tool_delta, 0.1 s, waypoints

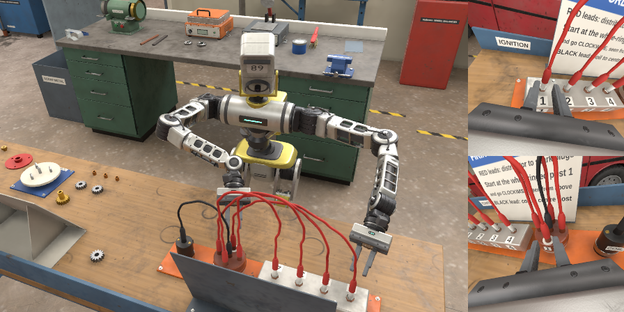R -28 926 920, -2 49 -87, -100 0 3, 27. L 329 930 738, -46 49 -74, -85 0 53, 25. Base. Camera 1070, -2 58 82, 100 3 0

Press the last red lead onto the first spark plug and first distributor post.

R498500478500500500518 L498500478500500500520 B500500500
